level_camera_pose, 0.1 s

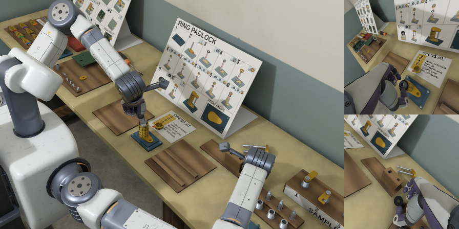R 246 935 811, -14 99 8, 49 0 87, 25, tips 16 19 106, 16 74 107, 7 44 75, -10 40 66, -21 39 60. L -89 874 1005, 15 98 -14, 19 -16 -97, 16, tips 17 -25 107, 17 -69 108, 6 -43 73, -10 -40 65, -21 -39 59. Base. Camera 952, 1 64 77, 100 -1 0
R561734453486599508549500587025t500500500i500500500m500500500r500500500l500500500 L478719501515598486519484403016t500500500i500500500m500500500r500500500l500500500 B500500500

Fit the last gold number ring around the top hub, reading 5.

Rt499500500 L478719501515598487519484403018t499501499i500499500m500500501r500500501l500500501
